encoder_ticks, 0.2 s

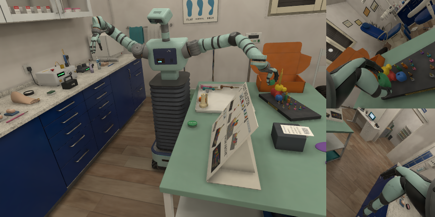R joints 49 129 -20 111 141 -78 42, 392 -401 396, 0 0 -100, 100 0 0, 81, tips 13 -10 103, 18 89 104, 3 90 105. L joints 91 95 -112 64 -141 112 -98, 338 738 165, -14 15 -98, 65 -73 -20, 42, tips 13 -12 104, 18 -66 105, 3 -67 105. Torso joints 247. Base. Camera 1633 438 600, -86 -27 -44, -27 96 -8
2605,3515,1821,3310,3653,1164,2530,81,13,-10,103,18,89,104,3,90,105,3086,3126,769,2777,438,3323,933,42,13,-12,104,18,-66,105,3,-67,105,247,0,0,2048

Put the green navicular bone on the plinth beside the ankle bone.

2606,3516,1820,3311,3653,1164,2529,81,13,-10,103,18,89,104,3,90,105,3012,3145,804,2713,501,3127,901,27,14,-29,101,17,-55,103,4,-60,104,247,0,0,2048
